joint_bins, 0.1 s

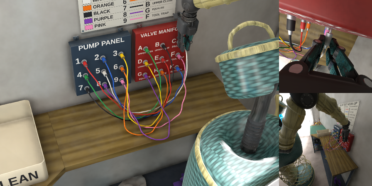R joints 150 29 16 100 -44 -55 34, 766 -332 1080, 13 -3 -99, -16 -99 0, 14. Torso joints 589. Base. Camera -369 601 2007, 65 -40 -64, -52 -86 1

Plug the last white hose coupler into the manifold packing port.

129 127 127 128 126 134 130 1 128 128 128 128
